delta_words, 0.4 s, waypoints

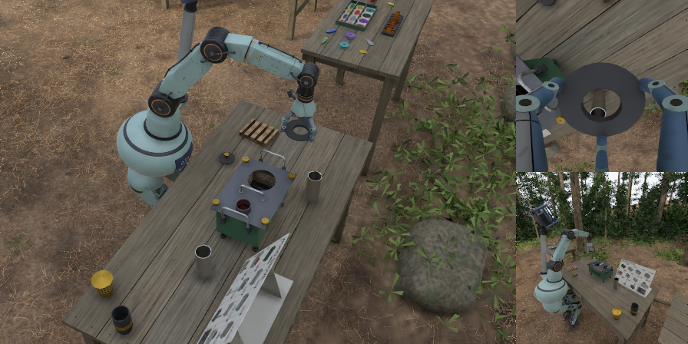R 229 1294 1512, 0 100 0, 100 0 8, 119, tips 0 -68 147, 58 33 147, -60 34 147. Base. Camera 1575, 3 71 70, 100 -5 0

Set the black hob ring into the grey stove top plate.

R left 1 up 2 tipaway 0 close 15t500536499i454475492m546472493 B501449500
